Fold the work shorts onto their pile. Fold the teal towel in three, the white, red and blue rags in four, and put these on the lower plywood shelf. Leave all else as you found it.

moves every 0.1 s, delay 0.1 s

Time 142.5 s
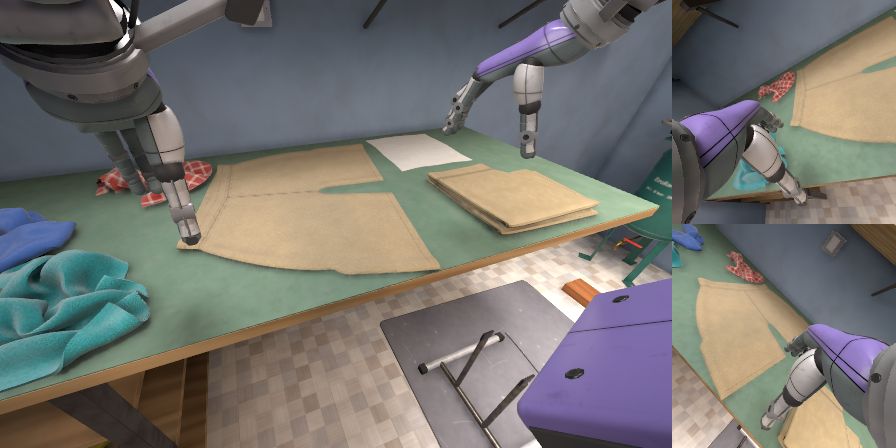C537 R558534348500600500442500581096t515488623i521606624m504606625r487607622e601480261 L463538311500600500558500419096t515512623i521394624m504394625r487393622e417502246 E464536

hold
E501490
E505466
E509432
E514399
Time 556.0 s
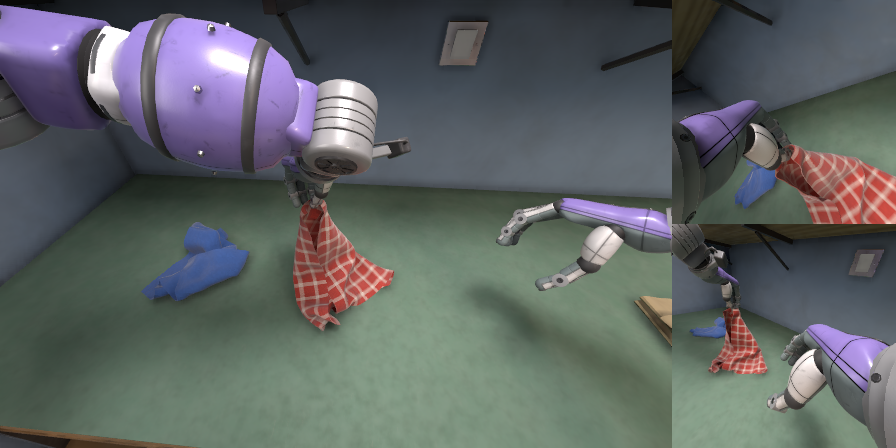C542 R571576314448585498468482593059t515510625i522584625m504584625r487584622e619569227 L493575348493599512541514410000t516455622i520442625m504441625r487446621e435513306 E508542

L487520514500498500500
L487520514499498500500e492518502
L488519512e492517502
L488519512500499499500e493512500
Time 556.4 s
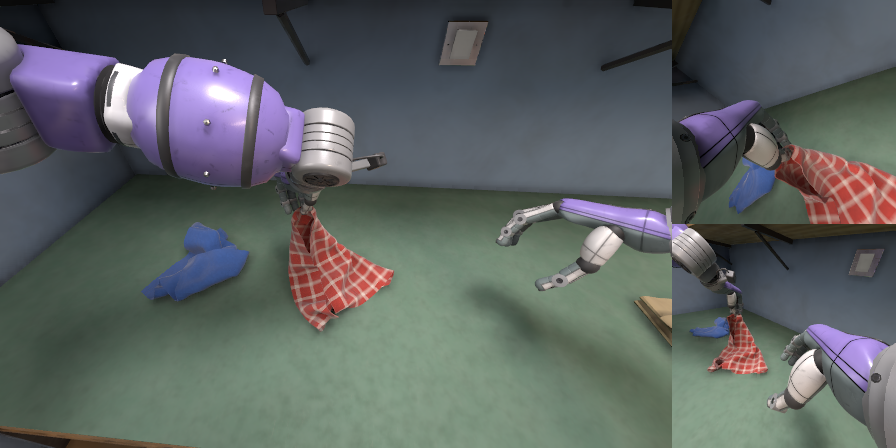C542 R571576314448585498468482593059t515510625i522584625m504584625r487584622e618569227 L487584353492599510545513411000t516455622i520442625m504441625r487446621e432518306 E508542

L488518513500499499500
L489518512
L490516511500499500500
L490516510
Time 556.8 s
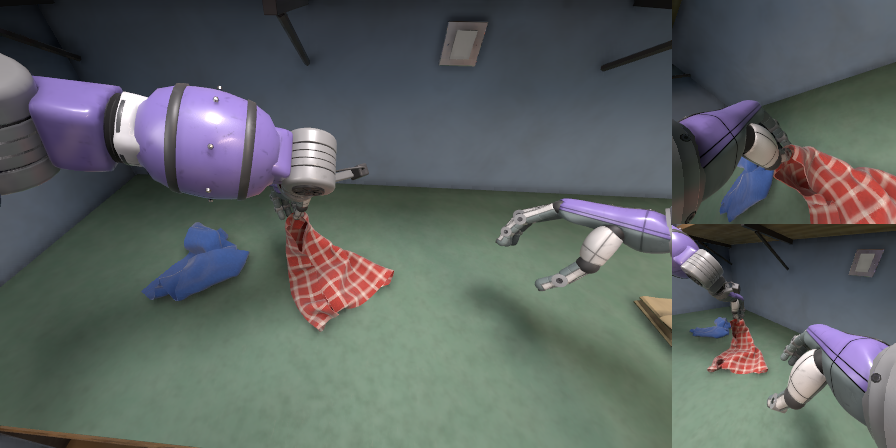C542 R571576315448585498468482593059t515510625i522584625m504584625r487584622e618570227 L482592359493599510546512412000t516455622i520442625m504441625r487446621e430524307 E508542

L491515510500499499500
L491515509499499499500
L491514509
L492513509500499500500
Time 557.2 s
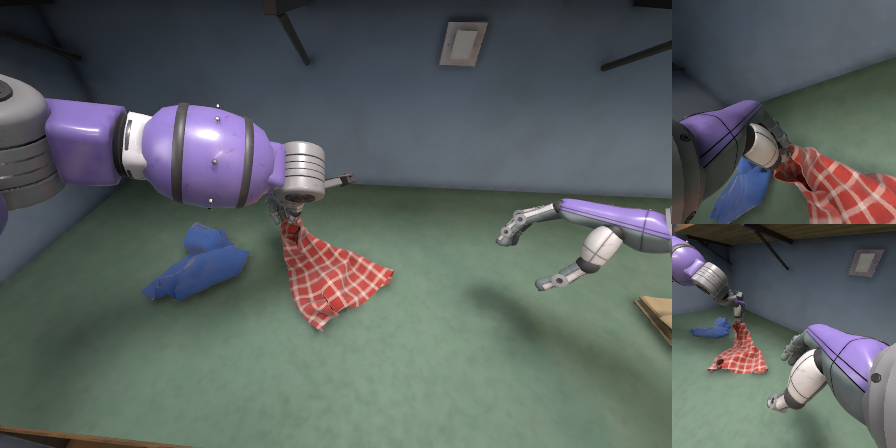C542 R571576315448585498468482593059t515510625i522584625m504584625r487584622e618570227 L479598363494599509547511412000t516455622i520442625m504441625r487446621e429527307 E508542

L492512509500499500500
L493512508
L493512507
L495507505500499500500e500502500
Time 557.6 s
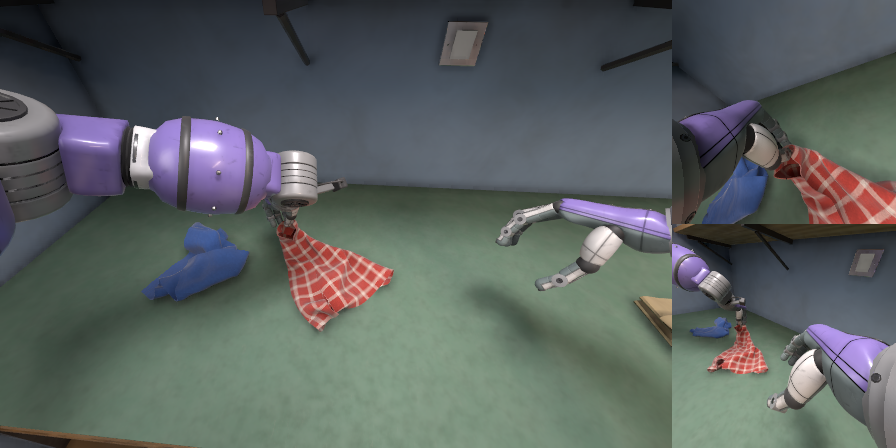C542 R571576315448585498468482593059t515510625i522584625m504584625r487584622e618570227 L475604367494599508548510413000t516455622i520442625m504441625r487446621e428531307 E508542

Le501497500
hold
hold
R492503498501500499500m500499500
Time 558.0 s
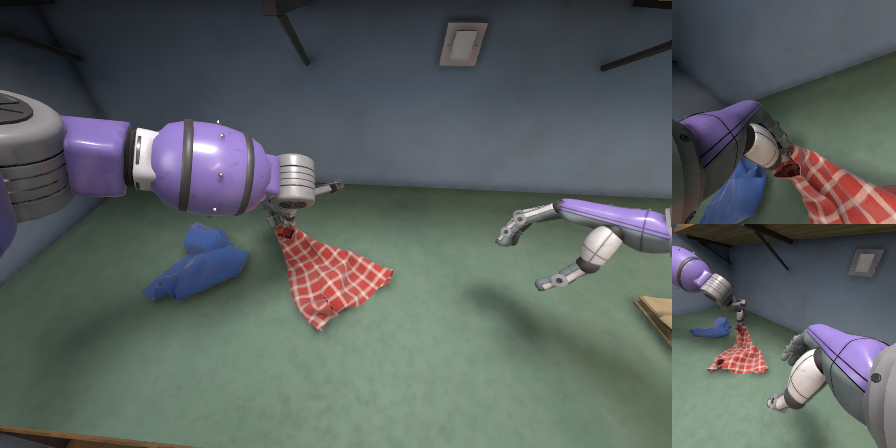C542 R571576315448585498468482593059t515510625i522584625m504584625r487584622e618570227 L475605367494599508549510413000t516455622i520442625m504441625r487446621e429531307 E508542

R484506497503499498500t500501500i499499500r500499500
R479508496504499498500t500506500i499497500m500498500
R478507496505499498500t500502500i500498500r500498500
R478508495505499498500t500505500i500497500m500498500
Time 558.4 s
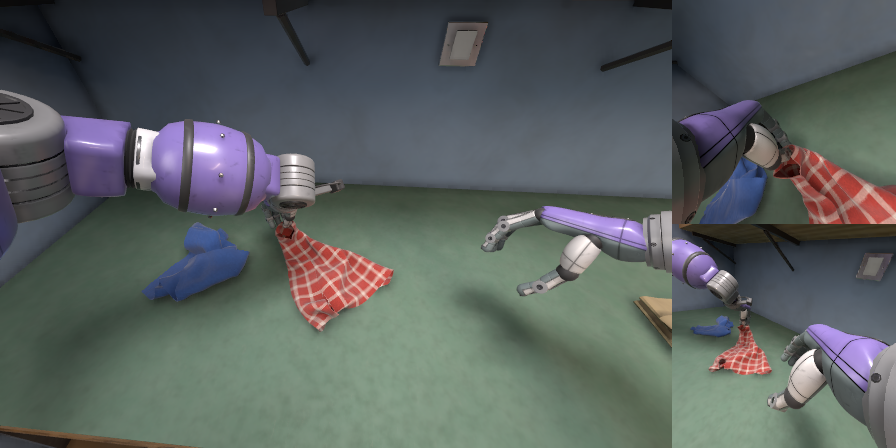C542 R564579313450587502466478592054t515513625i521582625m504583625r487583622e617572226 L475605367494599508549510413000t516455622i520442625m504441625r487446621e429531307 E508542

R478509496505499497500t500499500i501500500m500499500r500498500
R477511496505499497500i500499500m500499500
R475511497506498497500t500499500r500498500
R474513497506498497500t500505500i500497500m500498500
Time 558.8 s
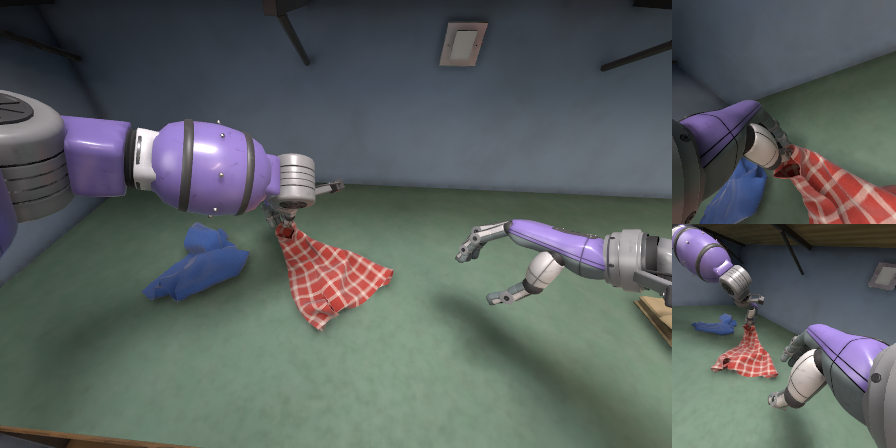C542 R554583312454589508463473589053t515513625i521581625m504581626r487581622e615576225 L475605367494599508549510413000t516455622i520442625m504441625r487446621e429531307 E508542

R473514498506499497500t500502500i500498500m500497500r500498500
R473514498507499497500t500505500i500497500
R472515498507498497500t500511498i500493499m500496499r500498500
R471517499507498497500t500502500i500499500m500499500
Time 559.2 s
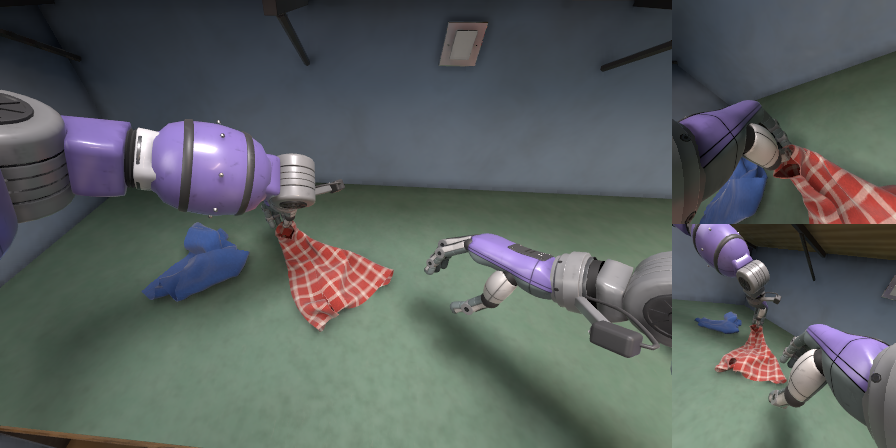C542 R542590312458590516460466585043t515519624i521577625m504578625r487579622e610583226 L475605367494599508549510413000t516455622i520442625m504441625r487446621e429531307 E508542

R472517500507498497500i500499500m500498500r500497500
R472518500507498496500
R472519500507499496500t500499500i500499500m500497500r500497500
R473519502508500497500t500504500i500498500m500499500
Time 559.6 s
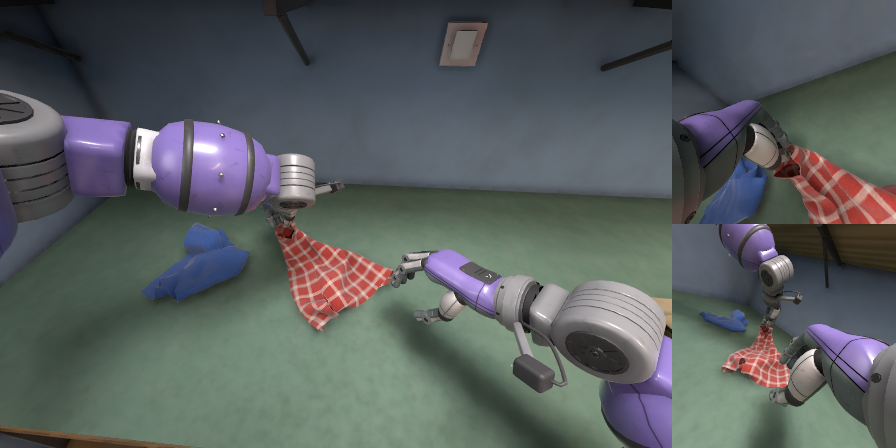C542 R530597312463590524456460580042t515519624i521576625m504576625r487576622e602592227 L475605367494599508549510413000t516455622i520442625m504441625r487446621e429531307 E508542

R473520502508500498500t500501500m500498500r500498500
R475521503508500498500t500505500i500498500
R477521504508501497500t500510498i500494499m500496499r500498500
R479521504507501497500t500502500i500499500m500499500
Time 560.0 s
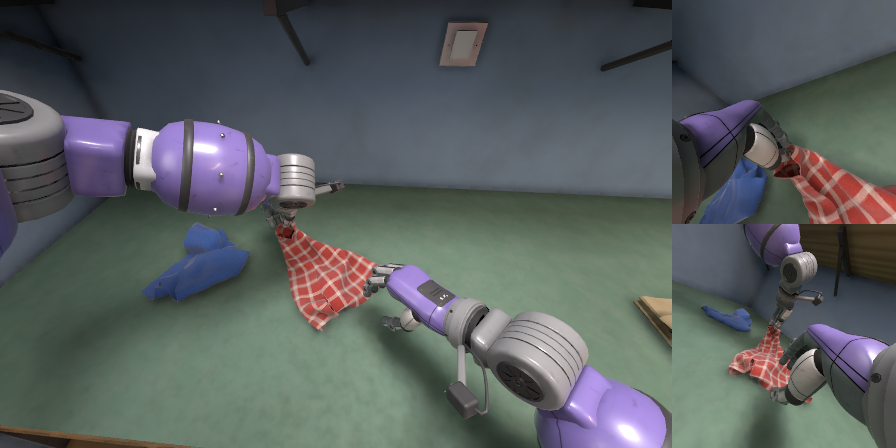C542 R520606314466588535455453575034t515524624i521572625m504574625r487574622e591600224 L475605367494599508549510413000t516455622i520442625m504441625r487446621e429531307 E508542

R480519504507500498500t500506499i500496500m500497500r500498500
R482517505506500498500t500495501i500501501m500499501
R484516506506500498500m500499500
R486515507504500499500r500499500
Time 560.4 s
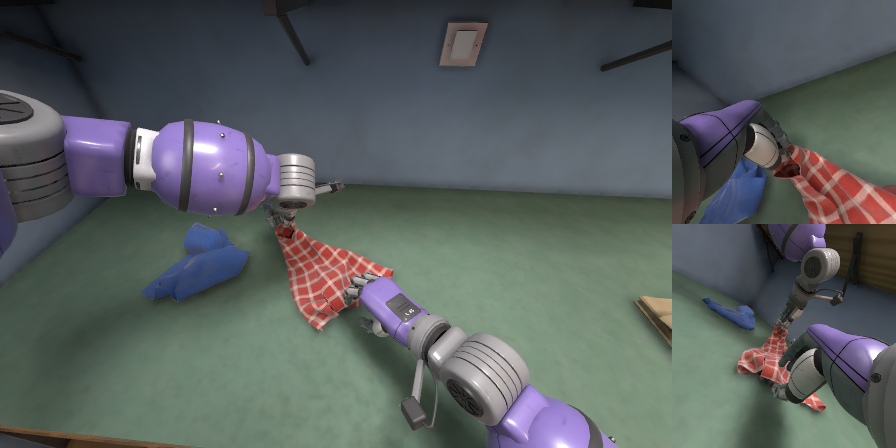C542 R512614317469585543453447571032t515524624i521571626m504571625r487573622e582605222 L475605367494599508549510413000t516455622i520442625m504441625r487446621e429531307 E508542

R488513509502500500500
R490511512
R492510513
R495506509
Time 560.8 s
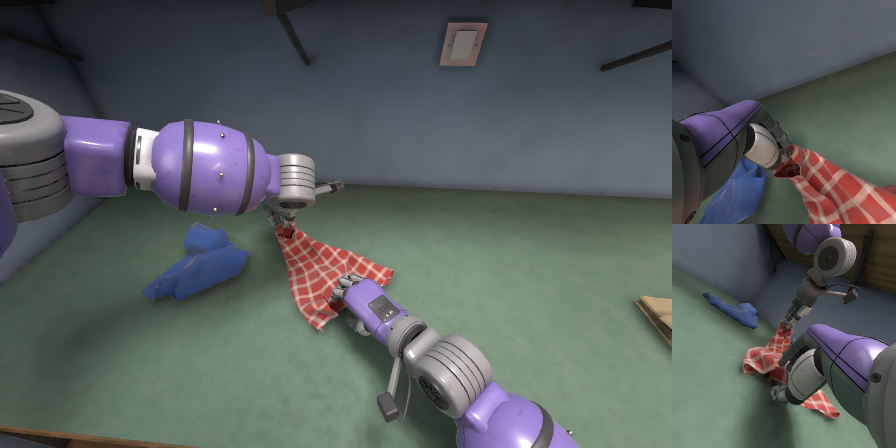C542 R507619321469584544453446570034t515522625i521571626m504571625r487572622e577607225 L475605367494599508549510413000t516455622i520442625m504441625r487446621e429531307 E508542

hold
hold
hold
R500501501
R499501503501501500500
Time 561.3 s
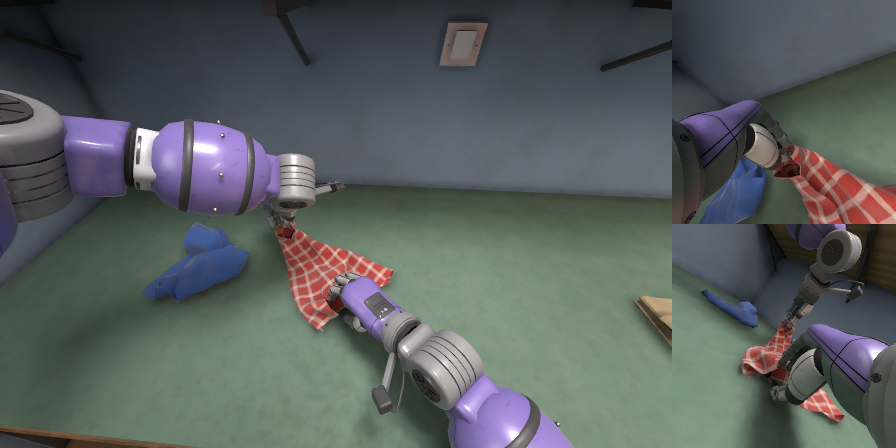C542 R507620323469584544453446570034t515522625i521571626m504571625r487572622e576607226 L475605367494599508549510413000t516455622i520442625m504441625r487446621e429531307 E508542

R498500504
R497500504
R497500505
R496500505
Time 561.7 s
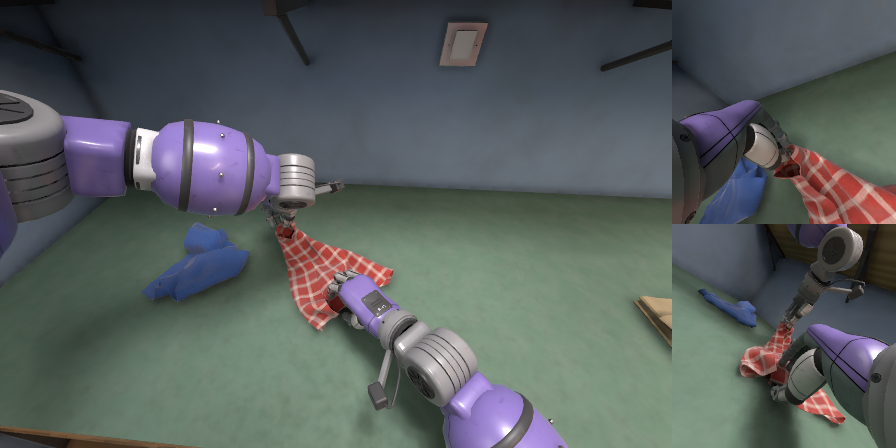C542 R506620324470584545453446570034t515522625i521571626m504571625r487572622e575608227 L475605367494599508549510413000t516455622i520442625m504441625r487446621e429531307 E508542

R496500505
R497500506
R497500505
R497500504
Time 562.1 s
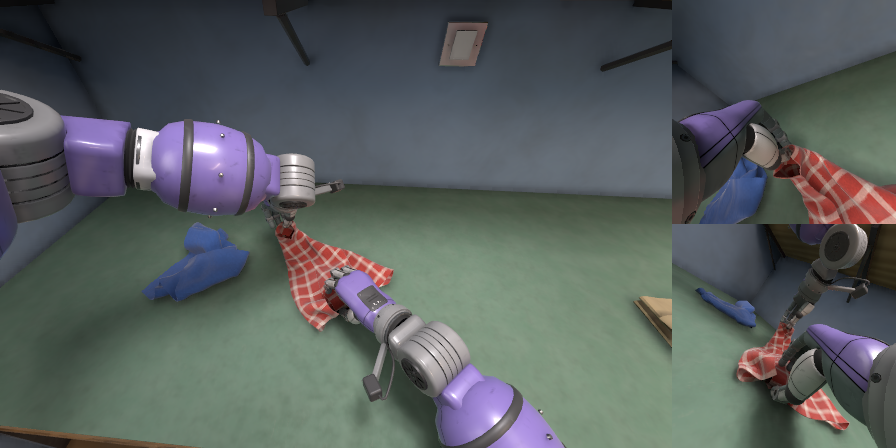C542 R504620327470584545453445570034t515522625i521571626m504571625r487572622e573608229 L475605367494599508549510413000t516455622i520442625m504441625r487446621e429531307 E508542

R497500504
R497500503
R498500502
hold
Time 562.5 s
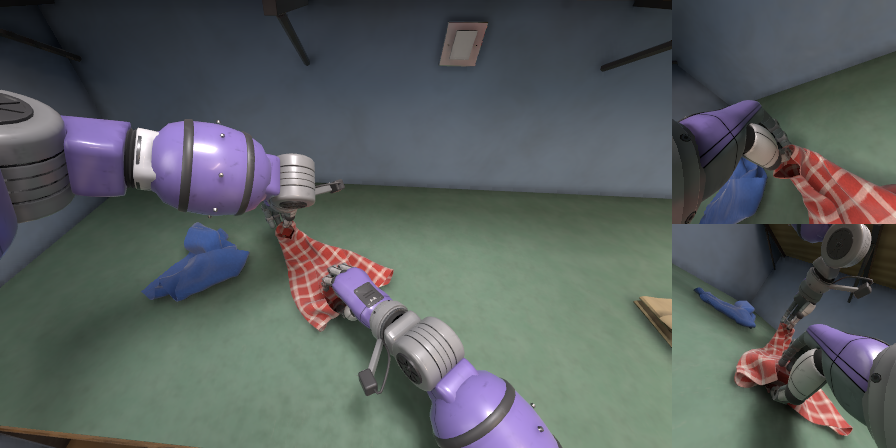C542 R503620328470584545453445570034t515522625i521571626m504571625r487572622e572608231 L475605367494599508549510413000t516455622i520442625m504441625r487446621e429531307 E508542

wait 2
R501500499t500504499i500497499r500496500
Rt500510498i500494499m500498500r500494500
R501499498t501516496i500491498m500496499
R501499498t501515496i499492498m500495499r500497500
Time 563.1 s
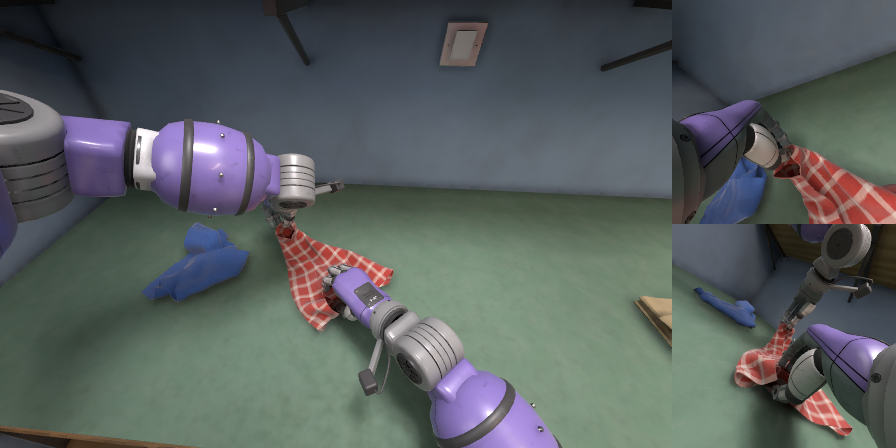C542 R503620328470584545453445570026t515528623i521567625m504570625r487567622e572608230 L475605367494599508549510413000t516455622i520442625m504441625r487446621e429531307 E508542

Rt501511497i499493498m500495499r500497500
R501500499
R501500498t500504500i500496500m500497500r500497500
R501499498r500497500
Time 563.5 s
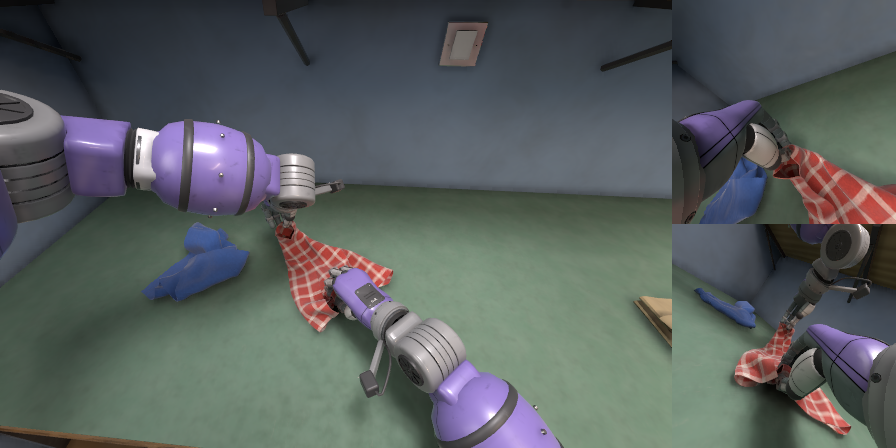C542 R504619327470584545453445570006t516541620i520560623m504565624r487564622e573608230 L475605367494599508549510413000t516455622i520442625m504441625r487446621e429531307 E508542

R501499499t500504500i500496500m500497500r500497500
R501500499t500505499i500495499m500497500r500497500
R501500499t500506498m500496499r500497500
R501499498i500494498r500497500
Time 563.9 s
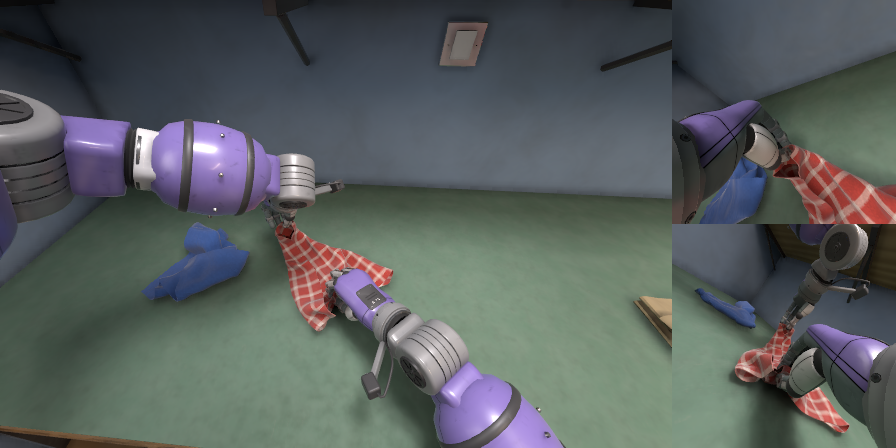C542 R504619327470584545453445570004t516542621i520559624m504562624r487561622e573608229 L475605367494599508549510413000t516455622i520442625m504441625r487446621e429531307 E508542

R501499498t501506498m500497500r500497500
Rm500498500
R501500499t501507498i500494499
Rm500498500r500499500
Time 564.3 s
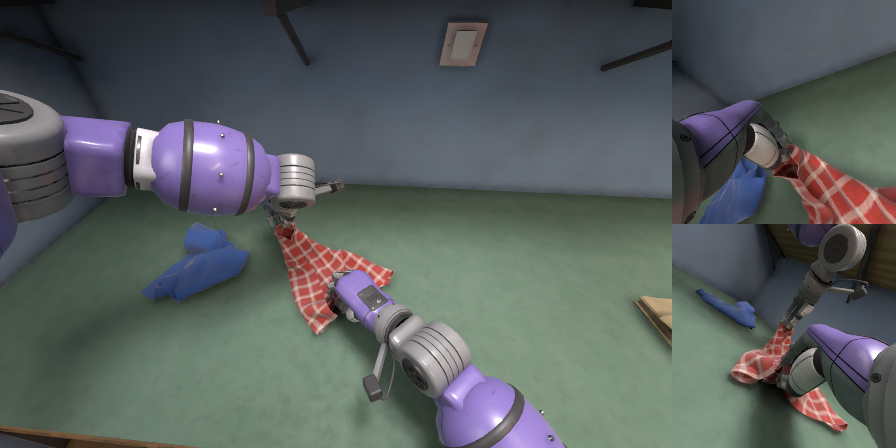C542 R505619326470584545453445570002t516542621i521558624m504559624r487557622e573608229 L475605367494599508549510413000t516455622i520442625m504441625r487446621e429531307 E508542

R501499499t500508497i500493498r500499500
R501499499i500492498m500498499r500498500
R501499499t500509497m500498499
R501499499
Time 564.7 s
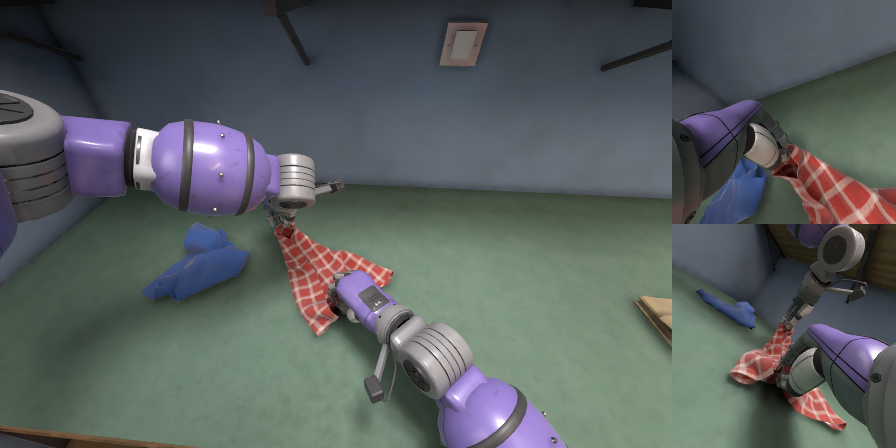C542 R505619325470584545453445570001t516542622i521557625m504558624r487556622e574608228 L475605367494599508549510413000t516455622i520442625m504441625r487446621e429531307 E508542

Rm500498500r500499500
Rt501510496i499492497r500498500
Rm500498499
Rm500498499
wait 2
R502496500499499499500
R505492500498499498500
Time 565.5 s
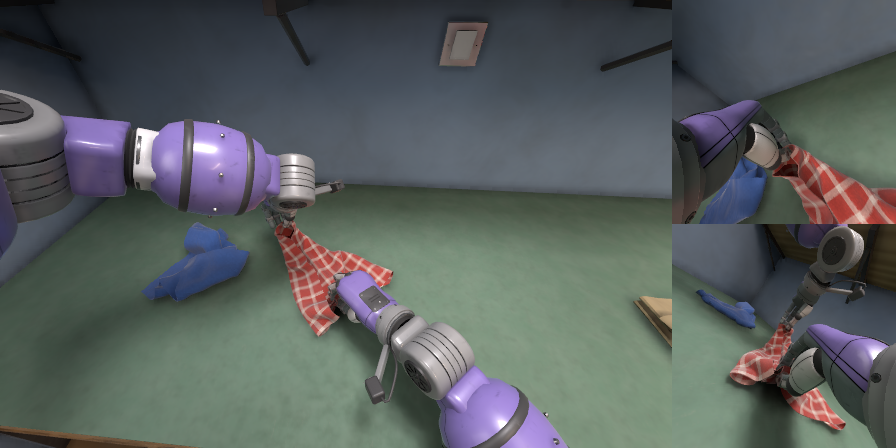C542 R505618325470584545453445570000t516542622i521557625m504557624r487554622e574608228 L475605367494599508549510413000t516455622i520442625m504441625r487446621e429531307 E508542

R507489500496500497500
R508486501495500497500
R508485501495500497500
R508487501496500497500
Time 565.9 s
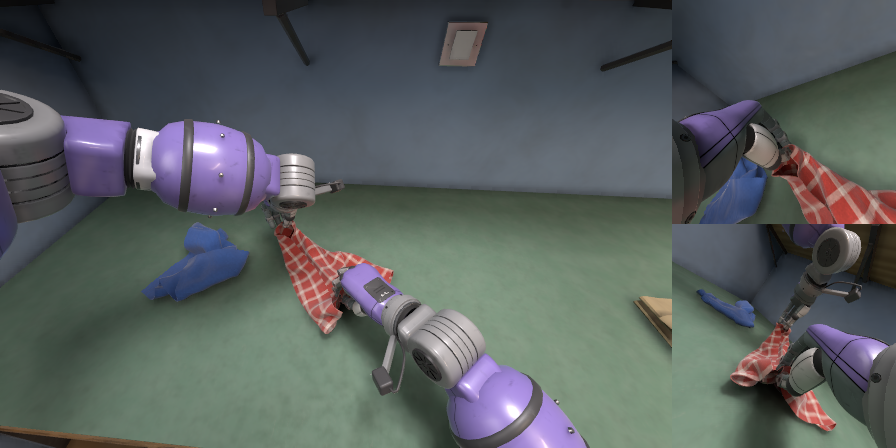C542 R508613325473588540451452572000t516542622i521557625m504557624r487554622e577606233 L475605367494599508549510413000t516455622i520442625m504441625r487446621e429531307 E508542

R507488501496500497500
R506489501497500497500
R504494500
hold
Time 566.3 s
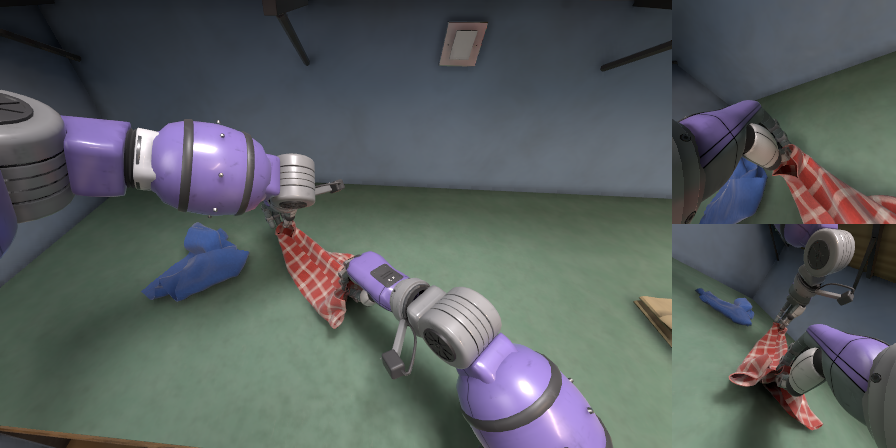C542 R511608325476590536449457575000t516542622i521557625m504557624r487554622e579604237 L475605367494599508549510413000t516455622i520442625m504441625r487446621e429531307 E508542

R500500500
hold
hold
hold
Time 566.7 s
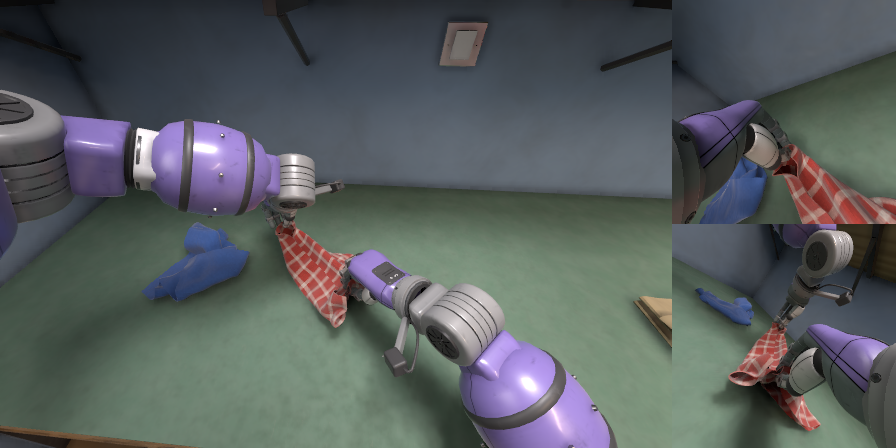C542 R511608325477590536449457575000t516542622i521557625m504557624r487554622e579604237 L475605367494599508549510413000t516455622i520442625m504441625r487446621e429531307 E508542

R502495500t501515494i499489496m500497499 L500496498500504500500
R503489500499499498500 L500492496501508500500t502484493
R504486499t502516494m500496499 L500488495501509500500i500513495
R504486499500499498500i499488496 L500488494501509500500
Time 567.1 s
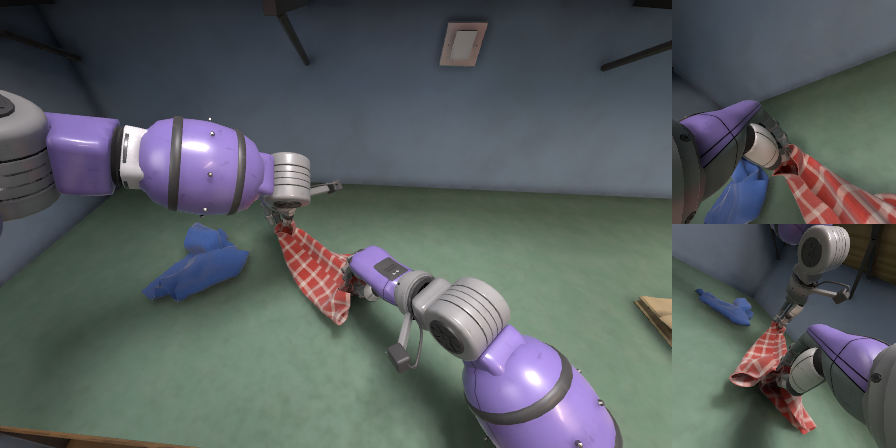C542 R513605325478591535448459575000t516542622i521557625m504556624r487554622e580603240 L475602366494599510541511409000t516455622i521442625m504441625r487446621e425529305 E508542

R504486500500500498500t502516493r500499500 L501488494501510500500r500501500
R504485500500499497500t502517493i500487495m501496498r500498500 L501488494501510500500
R504484500500499497500i500487495 L500487494501510500500
R505484500500499497500 L500486494501511500500
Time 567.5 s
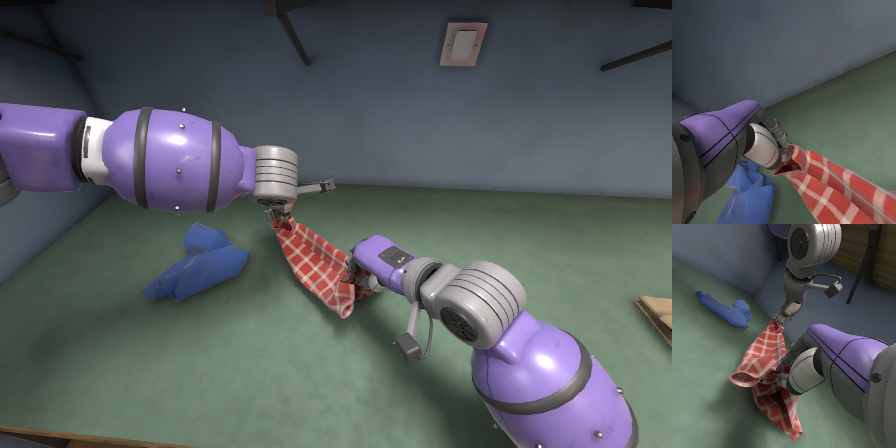C542 R514599325481592535445460574000t516542623i521557625m504556624r487553622e581601243 L475597364496599512529512405000t516455622i521442625m504441625r487446621e421527303 E508542

R506483500499499497500 L501485494501512500500t501485493
R506481500499499497500 L501484493501512500500e486489491
R506481500500500497500 L501484493501512500500
R506480499500499497500 L501482493501513500500
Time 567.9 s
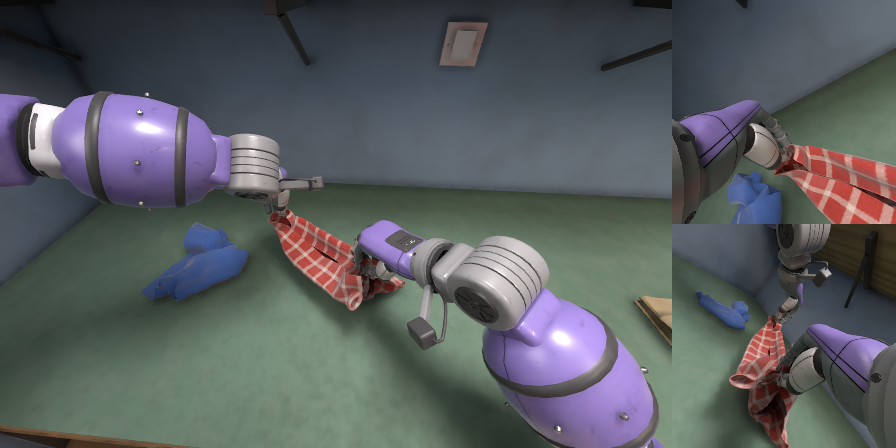C542 R517590325485593534443464574000t516542623i521557625m504556624r487552622e584597250 L476589361498599514509514401000t516455622i521442625m504441625r487447621e413522298 E508542

R506479499500499497500 L501481493501514499500
R506478500500499497500 L501481492501514499500
R507478500499499496500 L501480492501515500500
R507477500499499496500 L502479493501515500500
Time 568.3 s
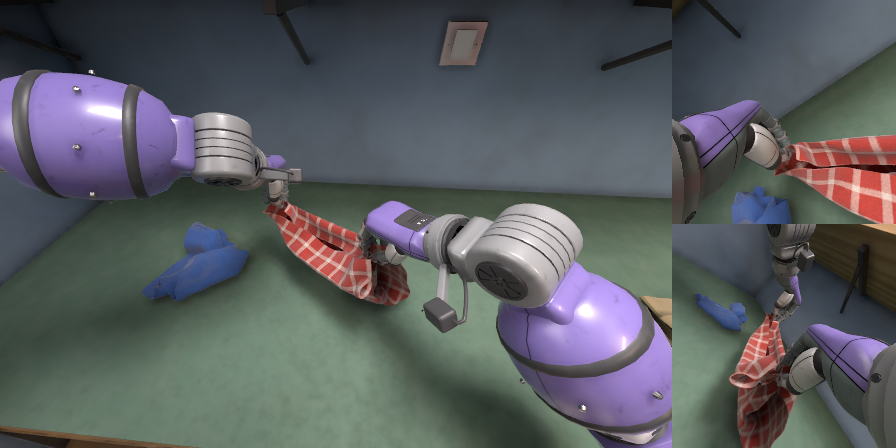C542 R520581325489594533440467573000t516542623i521557625m504556624r487552622e585592257 L476581357501599516488516402000t516455622i521442625m504441625r487447621e406520293 E508542

R507478500499499497500 L502479493501515500500e488491487
R507478500499499497500 L501479493502515501500e489490487
R508477500499499497500 L502478493502515501500
R508477501498499497500 L502478493502515501500
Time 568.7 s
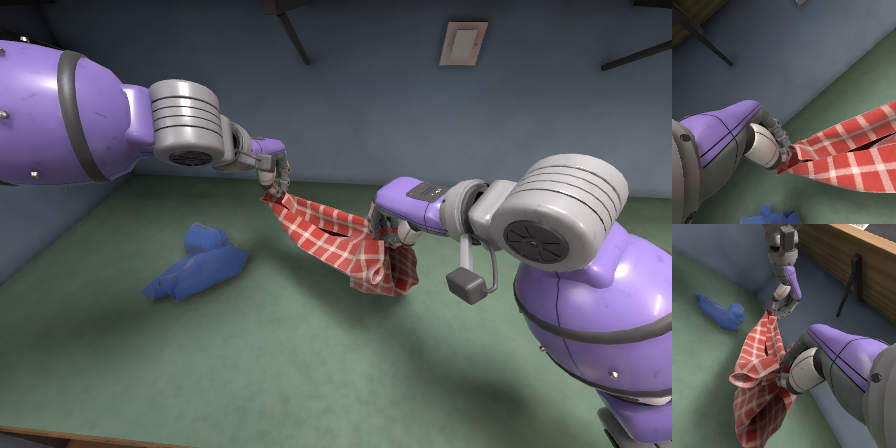C542 R523572324493594532437471572000t516542623i521557625m504556624r487552622e587585264 L477572355504598518467519408000t516455622i521442625m504441625r487447621e401516288 E508542

R508478501498498497500 L502479493502514501500
R507477501498498497500 L503479494502514502500
R507478501 L503480494501514502500
R507479502499499498500 L503480494501513501500
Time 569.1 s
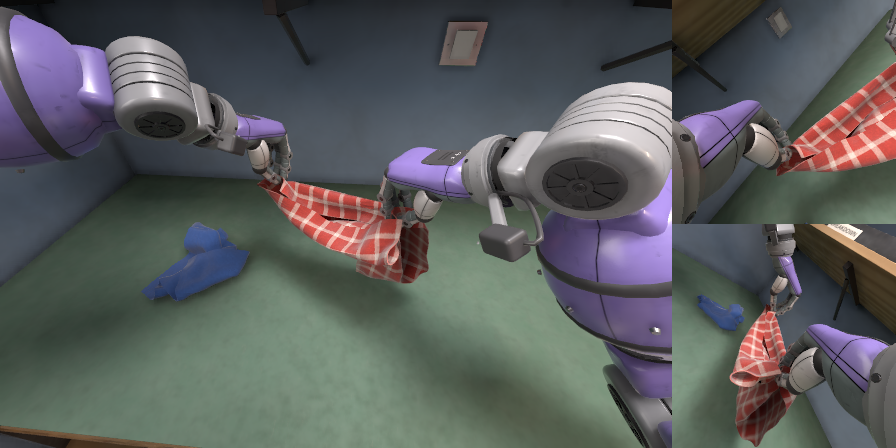C542 R527562325495596529435475572000t516542623i521557625m504556624r487552622e588578271 L478563352506598520447520417000t516455622i521442625m504441625r487447621e398514284 E508542

R507481501498499497500 L503480495502512501500
R506481501498499497500 L503481495502512501500
R506482502499499498500e504482509 L503482495501512501500
R506482502499499498500e509478507 L503483495501512501500
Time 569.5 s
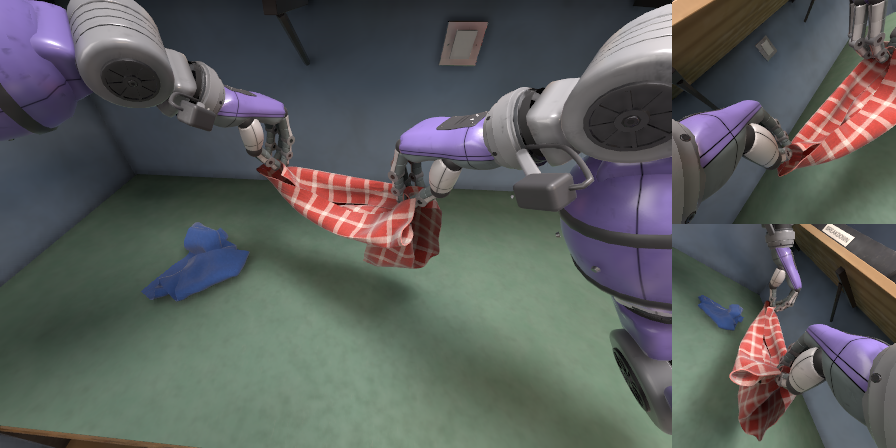C542 R530554325499596527433479571000t516542623i521557625m504556624r487552622e589570276 L480555349508597521433521429000t516455622i521442625m504441625r487447621e396513281 E508542

R506483502499499498500e509479506 L503483496501511501500e499502499
R506485501499499498500e510480504 L502484496501510501500
R505486501499499499500e510478503 L502485496501509501500
R506485501499499499500e508480503 L502484497502509501500
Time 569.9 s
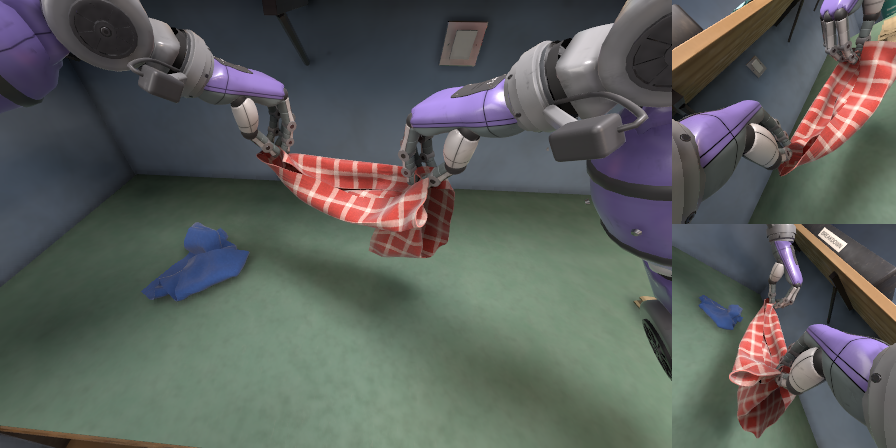C542 R532547326501597525431482570000t516542623i521557625m504556624r487552622e593561278 L481547348510597521423521440000t516455622i521442625m504441625r487447621e396513281 E508542

R506486501499499499500e508480502 L503486496501509501500
R505487502499499499500e508479501 L503487497501508501500
R503491501499500499500e506485500 L502491498500505501500
R501497500
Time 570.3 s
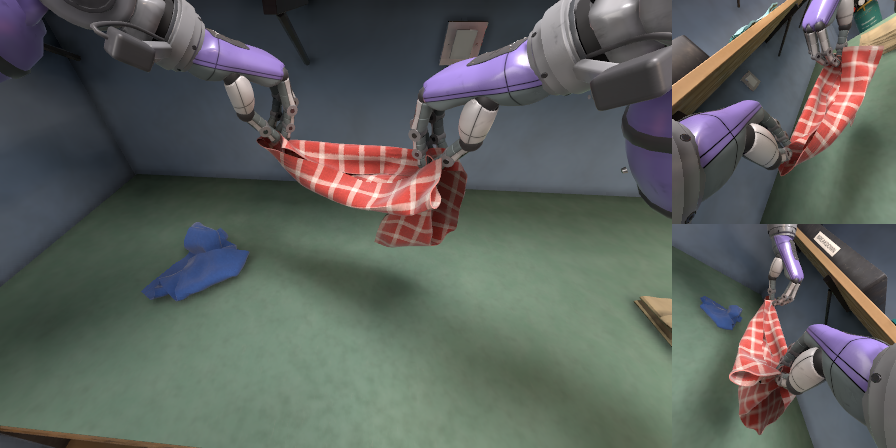C542 R534542326502597524430484570000t516542623i521557625m504556624r487552622e596553278 L482542346511597522416521449000t516455622i521442625m504441625r487447621e397512281 E508542

hold
hold
hold
hold
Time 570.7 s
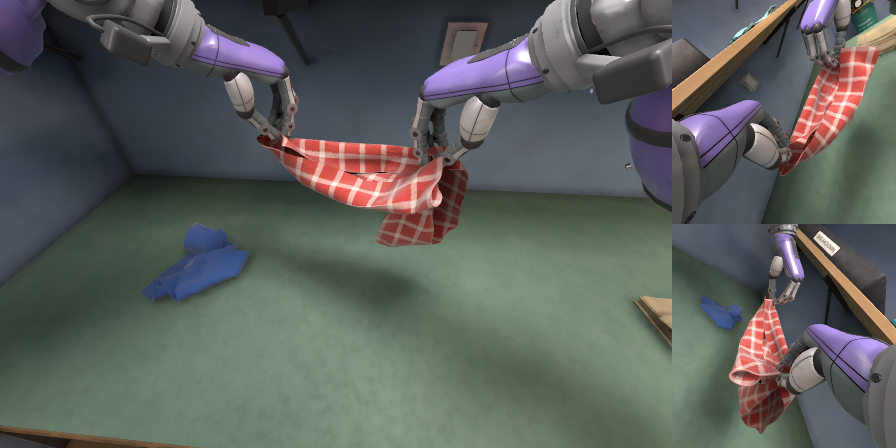C542 R534542326502597524430485570000t516542623i521557625m504556624r487552622e596553278 L482542346511597521416520449000t516455622i521442625m504441625r487447621e397512281 E508542

hold
hold
hold
hold
hold
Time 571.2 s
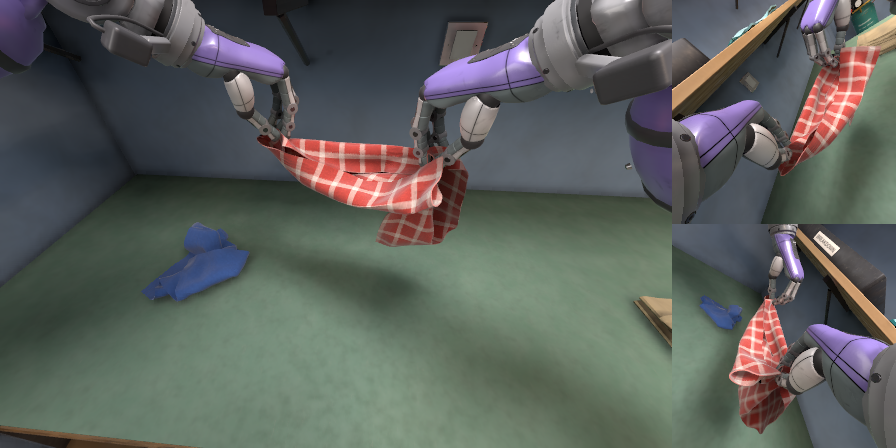C542 R534542326502597524430484570000t516542623i521557625m504556624r487552622e596553278 L482542346511597521416520449000t516455622i521442625m504441625r487447621e397512281 E508542

hold
R501500500t501514494i499489496m500497499
R502500500t501510496i499491497m500498500
R502500499t500507498i499493498m500499500
R502500499t500505498i499494498
R502500499t500504499
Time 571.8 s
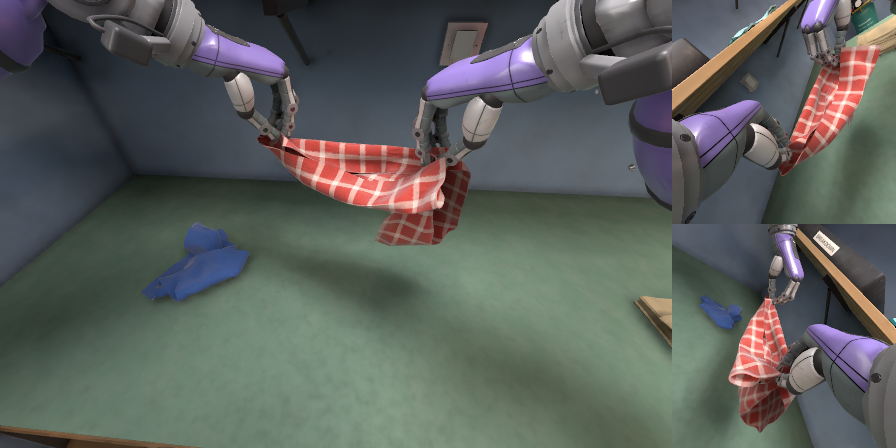C542 R535542326502597524430484570000t516541623i521557625m504556624r487552622e597553278 L482542346511597521416520449000t516455622i521442625m504441625r487447621e397512281 E508542

R502500499t500504499i500495499
R502500499t500503499i500496499m499500500
R503500499t500503499
Rr500499500
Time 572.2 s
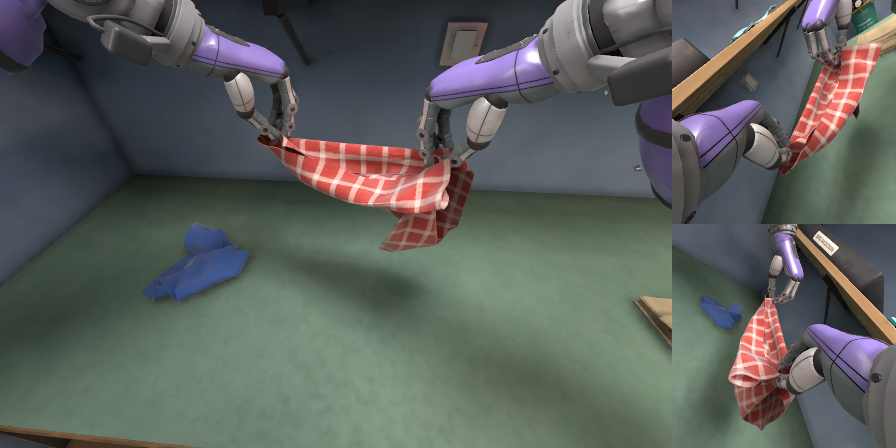C542 R536542326502597524430484570001t515540624i521556625m504555624r487552622e597553277 L482542346511597521416520449000t516455622i521442625m504441625r487447621e397512281 E508542

R502500500t500503499
R502500499m501500500
R503500499i500497499
R503500499t500503499
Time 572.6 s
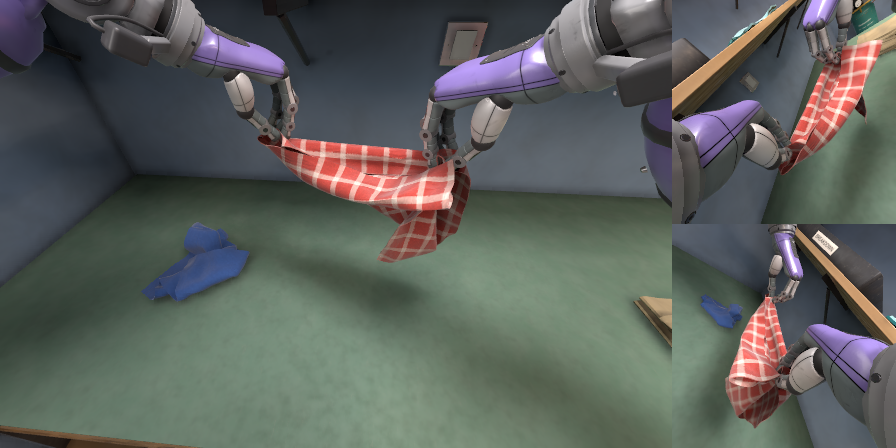C542 R537542325502597524430484570001t515540624i521556625m504556624r487551622e598554276 L482542346511597521416520449000t516455622i521442625m504441625r487447621e397512281 E508542

hold
R502500499
R502500499t501502499
R503500499
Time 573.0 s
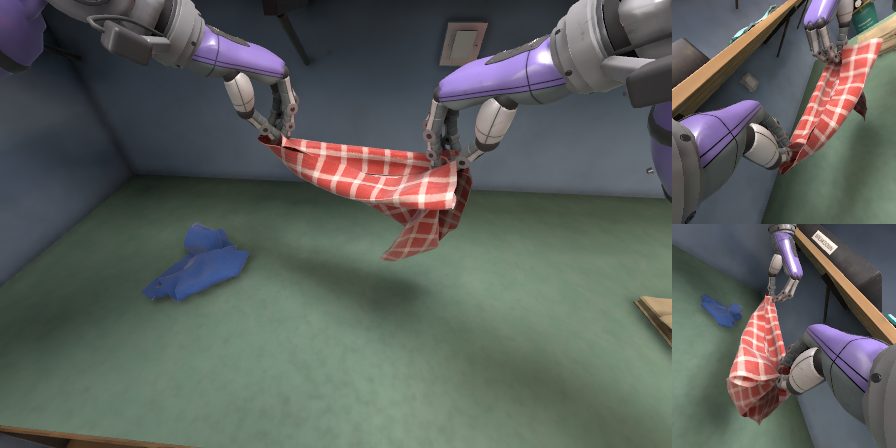C542 R538542325502597524430484570001t515539624i521556625m504556625r487551622e599554276 L482542346511597521416520449000t516455622i521442625m504441625r487447621e397512281 E508542

hold
R502500499
R502500499
R503500499
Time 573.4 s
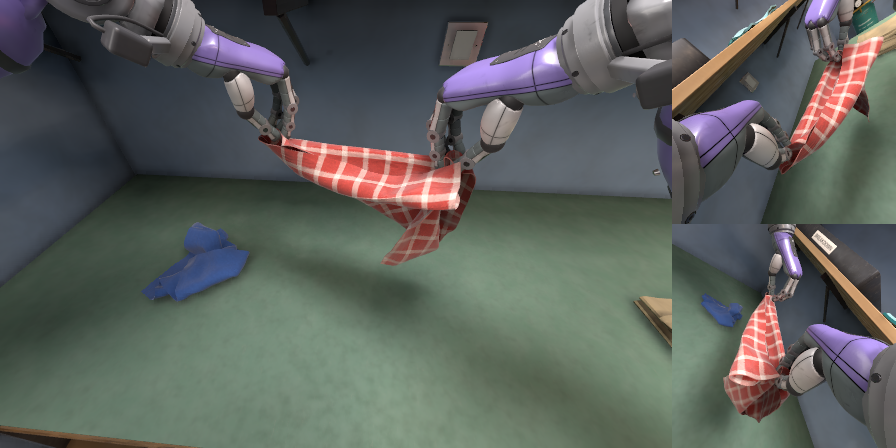C542 R539542325502597524430484570002t515539624i521555625m504557625r487551622e599554275 L482542346511597521416520449000t516455622i521442625m504441625r487447621e397512281 E508542

hold
hold
hold
hold
